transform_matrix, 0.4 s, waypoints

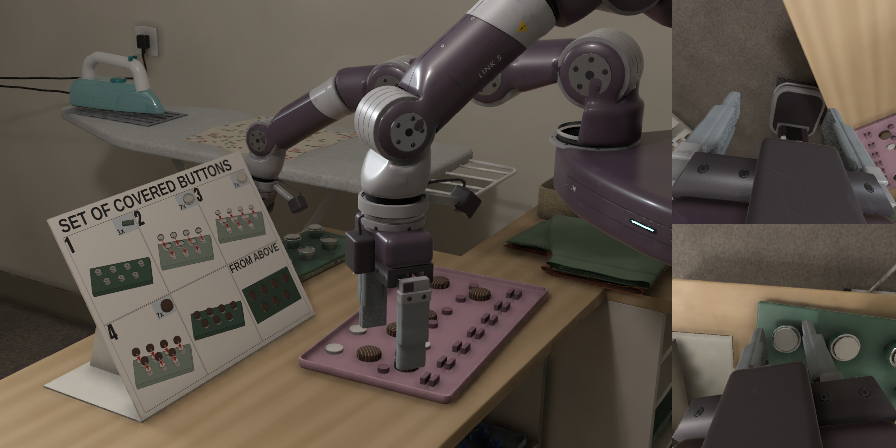R 491 -640 832, 21 -16 -97, -61 -79 0, 40. L 535 190 1039, 0 0 -100, 0 -100 0, 94. Base. Camera 910 1104 1503, -31 -89 -33, -95 33 0
right matrix: 0.767 -0.608 0.206 0.491 -0.587 -0.794 -0.158 -0.640 0.259 0.000 -0.966 0.832; gripper: 0.040
left matrix: 1.000 0.000 -0.002 0.535 0.000 -1.000 0.001 0.190 -0.002 -0.001 -1.000 1.039; gripper: 0.094
base: 0.000 0.000 0.000

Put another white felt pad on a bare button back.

right matrix: 0.758 -0.627 0.179 0.459 -0.607 -0.779 -0.156 -0.618 0.237 0.010 -0.971 0.868
left matrix: 1.000 0.000 -0.001 0.535 0.000 -1.000 0.000 0.190 -0.001 0.000 -1.000 1.039
